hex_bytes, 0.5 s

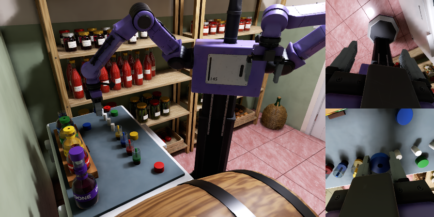R -330 521 957, 1 100 0, -48 0 88, 41. L 374 284 777, 0 100 0, -98 0 18, 94. Base. Camera 1522, 0 47 88, 100 0 0

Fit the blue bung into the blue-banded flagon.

D0791E5D57FF7F77A4C85800800800800800800000800800800
